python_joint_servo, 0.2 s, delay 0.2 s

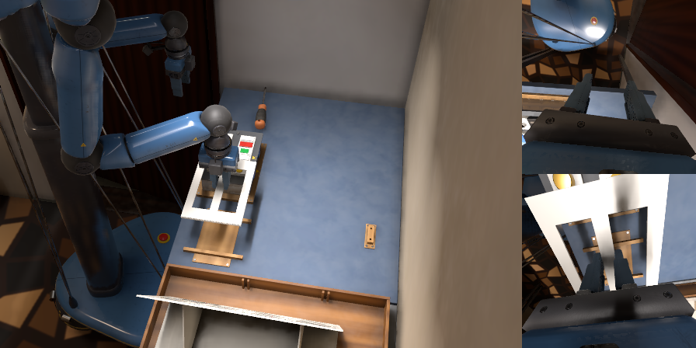R joints -10 -19 120 -1 -102 115, 314 -178 950, 0 -1 -100, 96 -27 0, 20. L joints 3 -36 130 0 -94 -24, 215 222 948, 0 0 -100, 36 93 0, 53. Torso joints 833. Base. Camera 319 -1262 2214, 6 66 -75, 100 -9 0
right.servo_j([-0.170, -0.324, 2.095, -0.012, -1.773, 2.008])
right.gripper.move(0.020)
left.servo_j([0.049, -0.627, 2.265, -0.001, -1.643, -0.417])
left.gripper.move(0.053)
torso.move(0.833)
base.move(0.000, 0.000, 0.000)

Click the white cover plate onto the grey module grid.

right.servo_j([-0.501, -0.155, 1.988, -0.002, -1.837, 2.341])
right.gripper.move(0.000)
left.servo_j([0.050, -0.628, 2.266, -0.001, -1.642, -0.418])
